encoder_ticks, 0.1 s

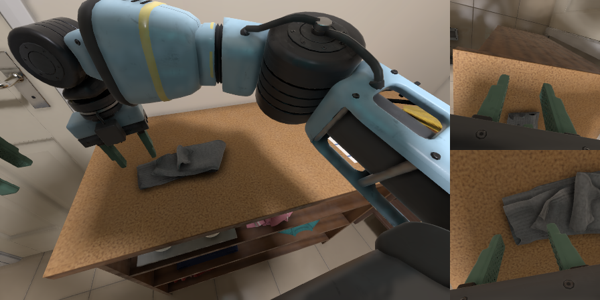R joints 141 -7 -96 63 107 -96 66, 531 77 921, 0 -9 -100, 6 -99 9, 55. L joints 153 52 -97 111 -74 93 -35, 490 244 978, 14 -1 -99, 99 -7 14, 41. Torso joints 289. Base. Head -19 45. Camera 226 -26 1193, 67 -23 -70, -32 -95 0
3656,1965,953,2764,3264,961,2794,55,3792,2637,939,3315,1203,3106,1655,41,289,0,0,2048,1834,2557

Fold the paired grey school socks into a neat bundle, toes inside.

3647,1996,953,2800,3256,977,2799,55,3792,2635,939,3314,1203,3106,1656,41,289,0,0,2048,1835,2557
